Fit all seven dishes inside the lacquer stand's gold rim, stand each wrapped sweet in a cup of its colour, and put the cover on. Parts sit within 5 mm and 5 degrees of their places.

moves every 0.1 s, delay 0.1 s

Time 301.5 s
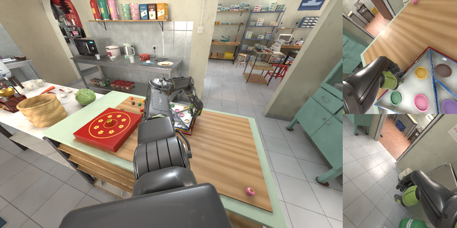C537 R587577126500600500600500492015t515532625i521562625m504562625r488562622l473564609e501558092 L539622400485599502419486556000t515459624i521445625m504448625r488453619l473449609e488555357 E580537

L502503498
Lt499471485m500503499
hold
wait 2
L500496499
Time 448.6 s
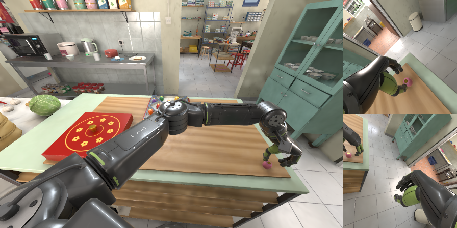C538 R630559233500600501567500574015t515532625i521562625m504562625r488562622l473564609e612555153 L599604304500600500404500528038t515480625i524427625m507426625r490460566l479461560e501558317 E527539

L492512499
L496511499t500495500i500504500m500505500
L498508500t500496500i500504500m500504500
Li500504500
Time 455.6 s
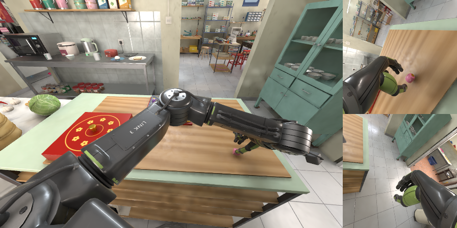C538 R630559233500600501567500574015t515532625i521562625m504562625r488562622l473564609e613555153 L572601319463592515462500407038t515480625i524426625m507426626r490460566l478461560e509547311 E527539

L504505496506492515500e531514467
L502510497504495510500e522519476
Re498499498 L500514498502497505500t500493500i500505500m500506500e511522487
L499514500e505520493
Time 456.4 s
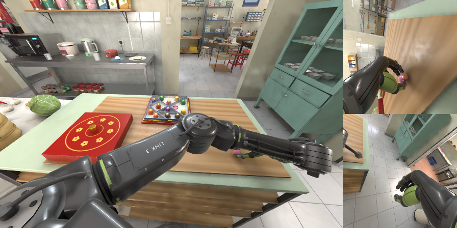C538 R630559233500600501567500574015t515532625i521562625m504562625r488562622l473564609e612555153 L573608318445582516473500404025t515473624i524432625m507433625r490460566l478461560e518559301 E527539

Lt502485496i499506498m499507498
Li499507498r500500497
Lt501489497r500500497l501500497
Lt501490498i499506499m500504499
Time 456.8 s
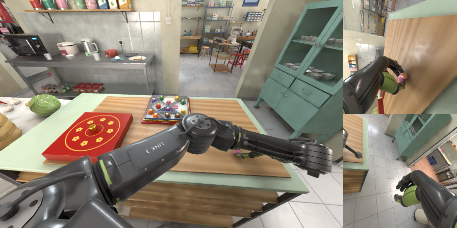C538 R630559233500600501567500574015t515532625i521562625m504562625r488562622l473564609e613555153 L573608318445582516473500404021t515470624i523433625m506435625r490460563l479461557e518559301 E527539

L498494500499500498500t500491498r500500497
L498488500499500496500i500505499r500499497l500500498
L497489501497500489500t500493498i500504499m500503499l500500498
L496493501495500482500t500494499i500503499r500499498l500499498
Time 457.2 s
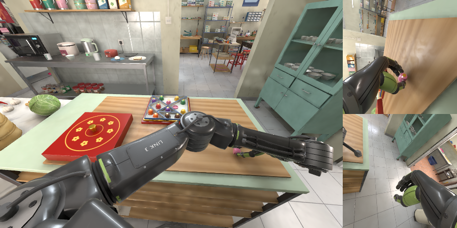C538 R630559233500600501567500574015t515532625i521562625m504562625r488562622l473564609e612555153 L573605318449585515472500404021t515470624i524433625m506435625r490460559l479461553e514557305 E527539

L494495502494500477500t500496499m500502499e471496531
L494497501493500475500r500499499e464494532
L494498501492500473500t500496499m500501499l500499500e463493530
L494499500491500473500t500496499i499502500m500501500r499499501l500499501e461501527
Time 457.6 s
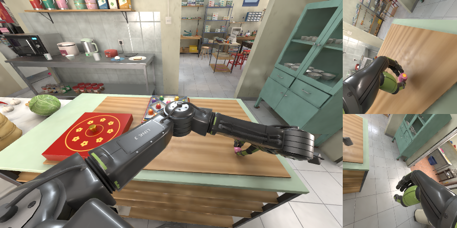C538 R630559233500600501567500574015t515532625i521562625m504562625r488562622l473564609e612555153 L573605318481598506472501404022t515471624i524433625m506435625r490459557l479460552e499556319 E527539

L494499500491500473500t500495499i499503500m500502500
L494500501492500473500t501494499
L494501501492500473500i500504499m500503499
L494502501492501474500t500495499i500503499e459533510
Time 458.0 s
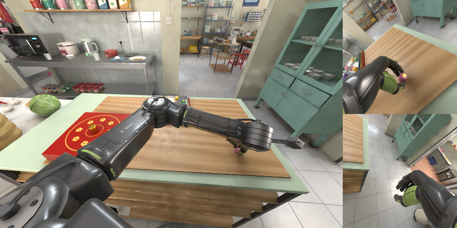C538 R630559233500600501567500574015t515532625i521562625m504562625r488562622l473564609e612555153 L572604318522597494473500404022t514470624i523433626m506435625r490458558l478459553e481563328 E527539

L494503501493500476500t500497499i500502499m500502499
L495505501495500480500t500498500m500501500r500500501l501501501
L497507500497500487500r500501502l501501502
L498508500498500493500
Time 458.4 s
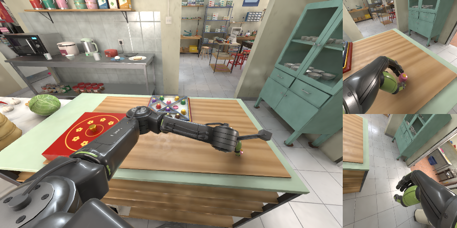C538 R630559233500600501567500574015t515532625i521562625m504562625r488562622l473564609e613555153 L572606318552584486472500404022t514471624i524433625m506435625r490458559l479459554e468575329 E527539

L499506500t500499500i500501500m500501500r500500499l500499500
Lt500501499i500499500m500499499l500500499
Lt500503499i500496500m500497499l500500499
Lt500505500i500494500m500494500l500500499
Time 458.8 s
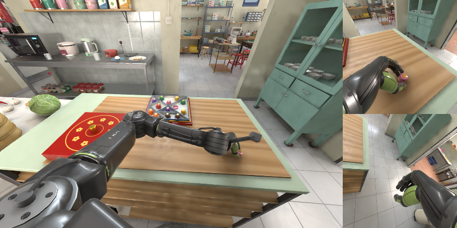C538 R631559233500600501567500574015t515532625i521562625m504562625r488562622l473564609e613555153 L572608318555582485473500404024t514472624i524432625m506435625r490459559l478459554e467577329 E527539

L499499500t501507500i500494500m500493501r500500502l500500502
Li500498500r500500503l500500503
Lr500500504
hold
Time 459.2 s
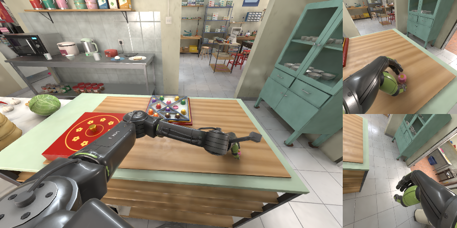C538 R630559233500600501567500574015t515532625i521562625m504562625r488562622l473564609e613555153 L572608318555582485473500404037t515479624i524426625m506427625r490459561l478460556e467577329 E527539

Lr500500502l500500502
Lr500500502
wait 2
L500493500500501501500r500501501l501501501
L500486500501503503500
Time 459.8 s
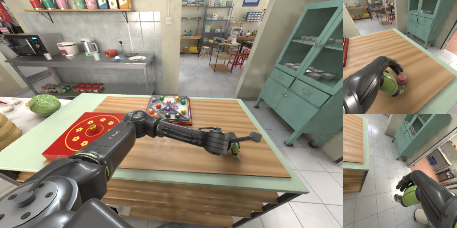C538 R630559233500600501567500574015t515532625i521562625m504562625r488562622l473564609e613555153 L572608318554582485472500404037t515480624i524427625m506427625r490459565l478460558e467576329 E527539

L501484500503507508500r500501501
L502487501505510515500
L504491500508514520500e523468501
L504495499511517522500e527466498
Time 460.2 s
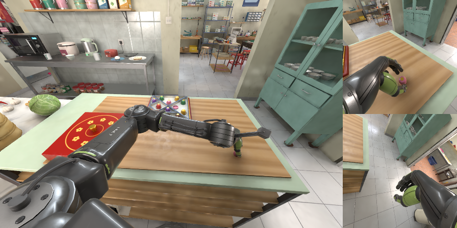C538 R631559233500600501567500574015t515532625i521562625m504562625r488562622l473564609e613555153 L573602318539591484461500408038t515480624i524427625m506427625r490460566l479461559e473566330 E527539

L503497499512517522500
L503498499512516520500
L502498499510512515500
L501498499507508509500
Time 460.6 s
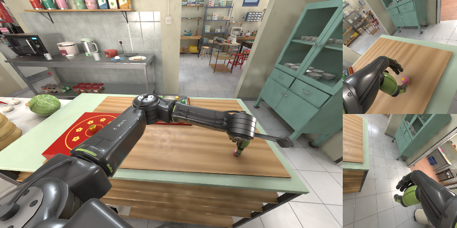C538 R630559233500600501567500574015t515532625i521562625m504562625r488562622l473564609e612555153 L573602318506600495440500420038t515480624i524427625m506427625r490460566l479461559e483556328 E527539

L499499500504504504500
L499499500
hold
hold
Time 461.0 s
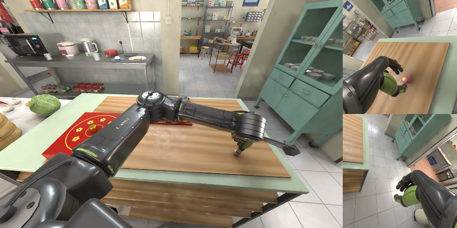C538 R630559233500600501567500574015t515532625i521562625m504562625r488562622l473564609e613555153 L573602318500600500436500424038t515480624i524427625m506427625r490460566l479461559e484555327 E527539

hold
L499505499
L498512499t500496500i500504500m500505500
L498515499
L498513499t500496500i500504500m500505500
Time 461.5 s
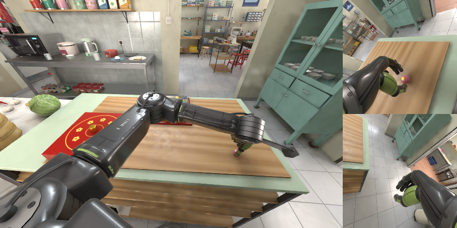C538 R630559233500600501567500574015t515532625i521562625m504562625r488562622l473564609e612555153 L573606318500600500436500423033t515478624i524429625m506430625r490460566l479461559e484557327 E527539

L499508499t500497500i500504500m500504500
Lt500497500i500504500
L499499500t500497500
Lt500495499m500503499
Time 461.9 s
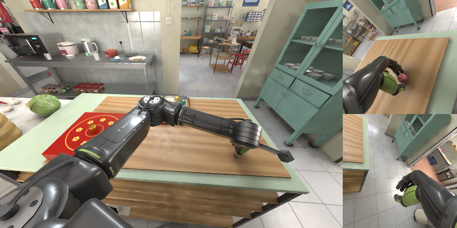C538 R630559233500600501567500574015t515532625i521562625m504562625r488562622l473564609e612555153 L573609317500600500436500423025t515474624i524434625m506434625r490460566l479461559e484559327 E527539

Lt501488497i499505499m500507498r500500497l500500498
Lt501485496i499507498m500508497
L499498500t501489497i499506498m500507497r500500497l501500497
L498491500t500490498m500506498r500500497
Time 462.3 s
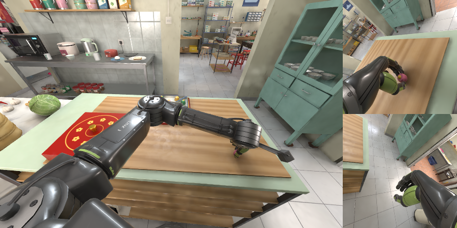C538 R630559233500600501567500574015t515532625i521562625m504562625r488562622l473564609e612555153 L573609317500600500436500423021t516472624i524435625m506436625r490460563l478460557e484559327 E527539

L497482503t500491498i499504499l501499498
L491472511500499500500t500492498m500505498r500500497l500499498e492483504
L483466521499498500500i500503500m500504499l500500498e481480507
L473470531499497500500t500493499r500499497l500500498e472485509
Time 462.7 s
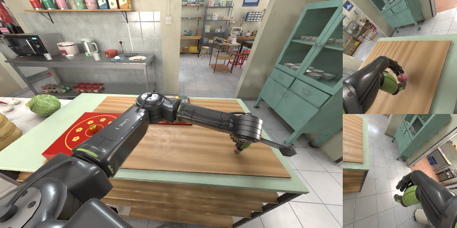C538 R630559233500600501567500574015t515532625i521562625m504562625r488562622l473564609e612555153 L570600321500600500436500423022t515472624i523435625m506436625r490460560l479460554e480553329 E527539

L467480539500497500500t500494499i500502499m500503499l500499498e466490509
L464489543500496500500t500496499
L463496544500496500500t500497499i500501499m500502499r500498500
L464499544500496500500t500498499r500499501l500501501
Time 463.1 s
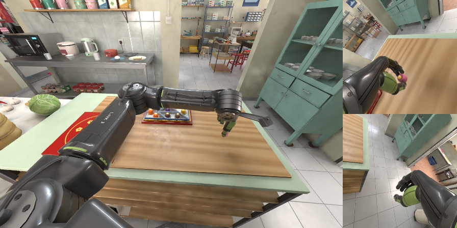C538 R630558233500600501567500574015t515532625i521562625m504562625r488562622l473564609e613555153 L557592337500600500441500420022t515473624i524435625m506436625r490459558l478459552e464550332 E527539

L463500544500496500500t500496499r500500502l501501502
L463499544500497500500t500493499i499502500m500504499r500500501e468501501
Re499499498 L463499545500497500500t501490498i499503500r500499499l500499499e468499499
L463499545501496500500i499504499m500505498r500499498e472499498
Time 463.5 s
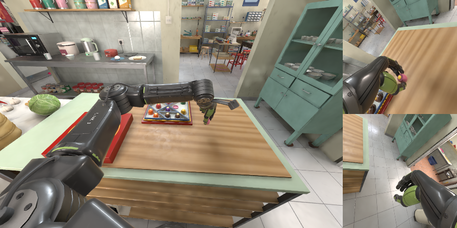C538 R631560233500600501567500574015t515532625i521562625m504562625r488562622l473564609e612555152 L542593357500600499445500417022t515473624i524435625m506436625r490458559l479460554e449552333 E527539

L463501544501496500500t500493498r500499497l500499498e477503498
L464498544500496500500t500495499i500503500m500504499e480501497
L463500544500496500500t500495499i500502500m500503499r499500500e482501497
L462500544501496500500l500500501
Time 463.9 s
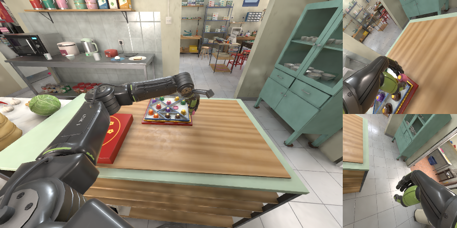C538 R631559233500600501567500574015t515532625i521562625m504562625r488562622l473564609e613555152 L527593376500600499450499414022t515473624i524435625m506436625r490457557l478458552e440552332 E527539

L463498544501496500500t500496499i499501499
L464499542500496500500t500497499m500502499r500501502l501501502
L467499538500497500500t500498500l501501502
L475499529501498500500t501496499i500501500r500501502
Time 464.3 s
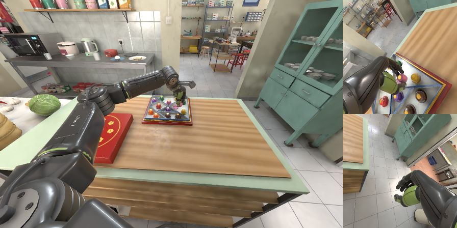C538 R631559233500600501567500574015t515532625i521562625m504562625r488562622l473564609e613555152 L512593395500600499454499411023t515473624i523435625m506436625r490458559l478459553e437553331 E527539

L484499519501498500500t501493499i500503500m500503499
L492498509t501492498r500499499l500500499
Lm500504499r500499498l500499498
L499499500t500494499r500499498
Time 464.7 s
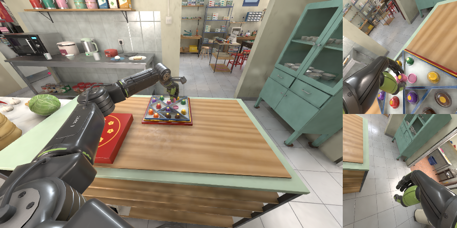C538 R631559233500600501567500574015t515532625i521562625m504562625r488562622l473564609e613555152 L506593402500600500456500410022t516472624i524435625m506436625r490458559l478459554e437554331 E527539

Lt500496499i500502499m500503499
Ll501500501
Lt500497499r500501501l501501501
L500499499i500501500r500501502l500501502
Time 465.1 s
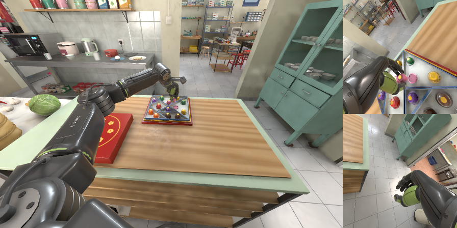C538 R631559233500600501567500574015t515532625i521562625m504562625r488562622l473564609e613555152 L506593402500600500456500410022t516473624i524435625m506436625r490458558l479459553e437554331 E527539

Lt500495499i499502500
Lt500493499
Li499503499m500503499r500499499l501499499
L502501499r500499498
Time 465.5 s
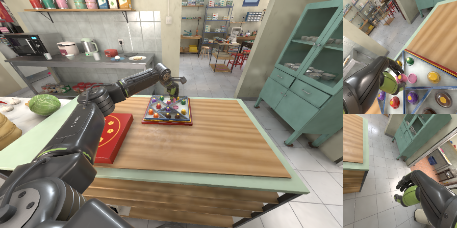C538 R631559233500600501567500574015t515532625i521562625m504562625r488562622l473564609e613555152 L506593402500600500456500410022t516473624i523435625m506436625r490458560l478460554e437554331 E527539

L506504498t500495499i500502499
L509509497500501500500t500496499i500501500
L509513497m500502499r500501501l500501501e503503500
L505516498e502504500
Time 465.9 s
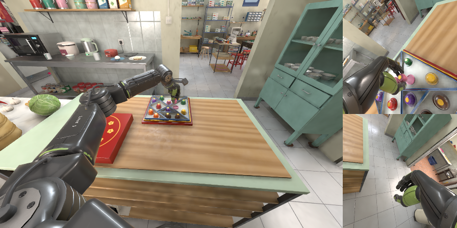C538 R631559233500600501567500574015t515532625i521562625m504562625r488562622l473564609e613555152 L509596401500600500455500410023t515473624i524435625m507436625r490458558l479459553e439555331 E527539

L502516499t500497500r500501502e501505500
L500515499
L499512499l501500501
L499507499t500498500i500501500m500501500
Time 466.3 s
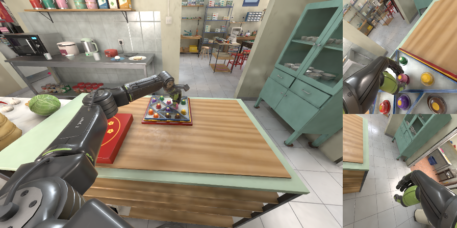C538 R631559233500600501567500574015t515532625i521562625m504562625r488562622l473564609e613555152 L510603401500600500455500410023t515473625i524435625m507436625r490459560l478460554e439557331 E527539

L499503499t501500500i500499500m500500501r500500499l500500499
Lt501502500i500497500m500498500r500500499l500500499
Lt501504500i500496500m500497500
Lm500498499
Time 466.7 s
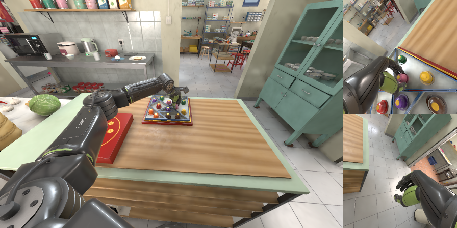C538 R631559233500600501567500574015t515532625i521562625m504562625r488562622l473564609e613555152 L510604401500600500456500410026t515474625i524433625m506433626r490459560l478460554e439558331 E527539

L499499499t500501500
hold
Lm500498500r500500502l500500502
hold
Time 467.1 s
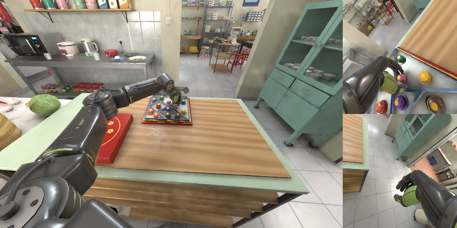C538 R631559233500600501567500574015t515532625i521562625m504562625r488562622l473564609e613555152 L510604401500600500455500410030t516476625i524431625m507432625r490459560l478460554e439558331 E527539

Lr500500503
Ll500500502
Lt499500500r500500502
Lr500500502l500500502
L499495500r500500502
L499489500
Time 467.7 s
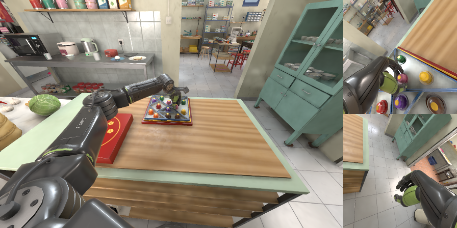C538 R631559233500600501567500574015t515532625i521562625m504562625r488562622l473564609e613555152 L510604401500600500455500410031t515476625i524431625m507430625r490459564l478460558e439557331 E527539

L495481498500497499500r500501501l501500501
L489473496500493499500r500501501
L480471495500487500500
L473475493500482500500l500501501
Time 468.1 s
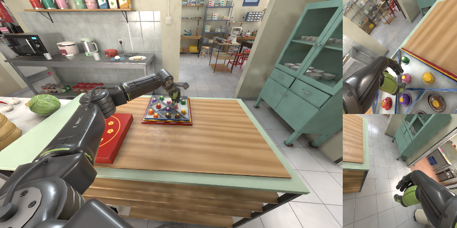C538 R631559233500600501567500574015t515532625i521562625m504562625r488562622l473564609e613555152 L507595400501600500462500407031t515476625i524431625m507430625r490460566l479460559e435553331 E527539

L469484492500480500500
L469493492499480500500
L474498493499483500500
L482499495500487500500
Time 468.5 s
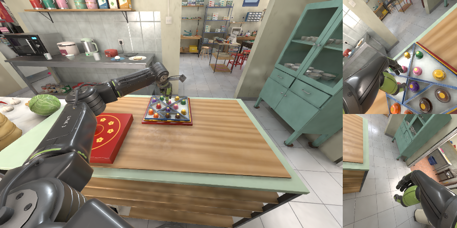C538 R631559233500600501567500574015t515532625i521562625m504562625r488562622l473564609e613555152 L495590397501600500491500400031t515476625i524431625m507430625r490460566l478461560e428552328 E527539

L489499497500492500500e495496498
hold
hold
hold
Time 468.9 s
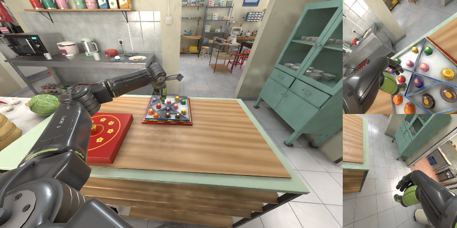C538 R631559233500600501567500574015t515532625i521562625m504562625r488562622l473564609e613555152 L491590396501600500500500400031t515476625i524431625m507430625r490460566l478461560e427551328 E527539

hold
hold
L492499495t500506500i500493500m500494500
L482499489
L468499481m500495500
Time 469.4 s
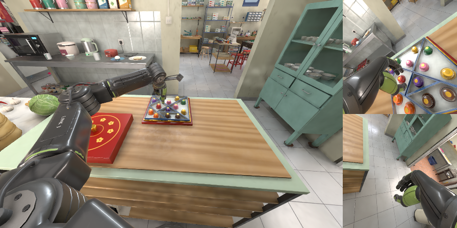C538 R631559233500600501567500574015t515532625i521562625m504562625r488562622l473564609e613555152 L488590395500600500500500400037t515479625i524427626m507427625r490460566l478461560e423551326 E527539

L458499474
L452499470499501500500
L450499469
L449499468t500501500
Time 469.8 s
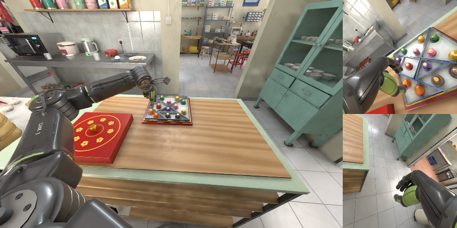C538 R631559233500600501567500574015t515532625i521562625m504562625r488562622l473564609e613555152 L471590384500600501500501400043t515482625i524424626m507424625r490460566l478461560e404552315 E527539

L449499468
L450499469
L450499469
L450499469
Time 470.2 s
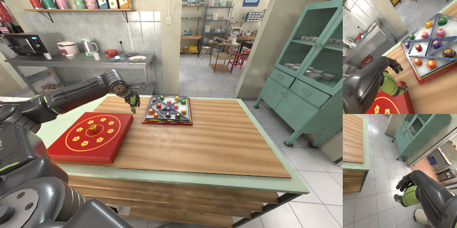C538 R631559233500600501567500574015t515532625i521562625m504562625r488562622l473564609e613555153 L449589370500600501499501400044t515483625i524424626m507424625r490460566l478461560e387553295 E527539

L450499469499501500500e473503447
Re500502501 L450499469e479507446
L451499470e484507445
L452499471e489505448
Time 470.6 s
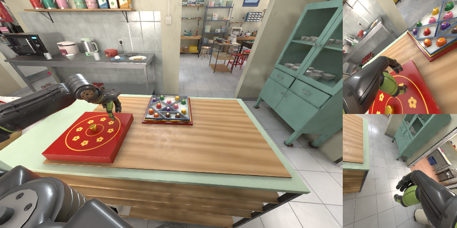C538 R631558233500600501567500574015t515532625i521562625m504562625r488562622l473564609e613554153 L427588357500600500498500400044t515483625i524424626m507424625r490460566l478461560e377554272 E527539

L456500473e493506451
L466500479
L478499487
L489499495500500501500
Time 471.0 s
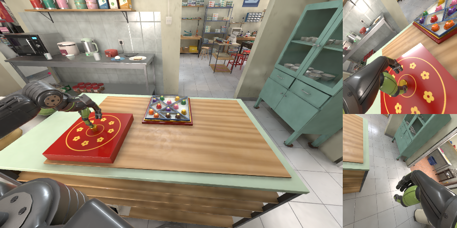C538 R631559233500600501567500574015t515532625i521562625m504562625r488562622l473564609e613555153 L410589347500600500498500400044t515483625i524424626m507424625r490460566l478461560e376557255 E527539

L497500499
hold
hold
hold
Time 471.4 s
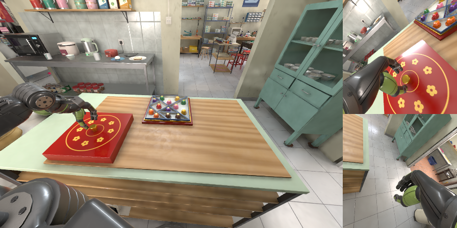C538 R631559233500600501567500574015t515532625i521562625m504562625r488562622l473564609e613555153 L408589346500600500498500400044t515483625i524424626m507424625r490460566l478461560e375557254 E527539

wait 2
L502500502
hold
L501500502
hold
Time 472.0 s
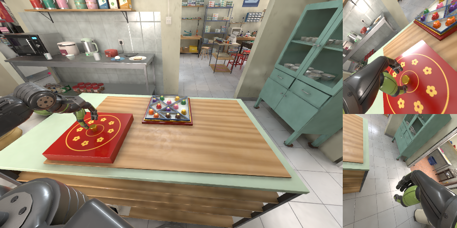C538 R631559233500600501567500574015t515532625i521562625m504562625r488562622l473564609e613555153 L409589346500600500498500400044t515483625i524424626m507424625r490460566l478461560e375557255 E527539

hold
L500504500
L500510500
L501515500
L501518500499500499500t500493500i500506500m500506500
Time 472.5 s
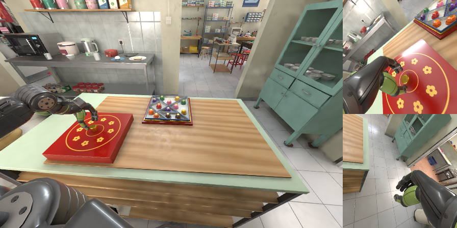C538 R631559233500600501567500574015t515532625i521562625m504562625r488562622l473564609e613555153 L409592346499600500498500400044t515483625i524424626m507424625r490460566l478461560e375557254 E527539

L501516500t500487500i500512500m500512500
L500512500t500487500i500512500m500512500
L500506500t501496499i500503499m500502499
Lt501487496i499505498m499505497r500500498l501500498
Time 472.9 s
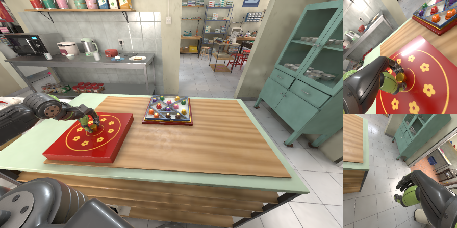C538 R631559233500600501567500574015t515532625i521562625m504562625r488562622l473564609e613555153 L409598346500600499498499400023t515472625i524434626m507434626r490460566l478461560e375557253 E527539

Lt502477491i498510496m499509495r500500497
L501499501t502481493i498509497m499508497r500500497l501500497
Lt502483494i498512497m500509497r500500497
Lr500500497l501500497
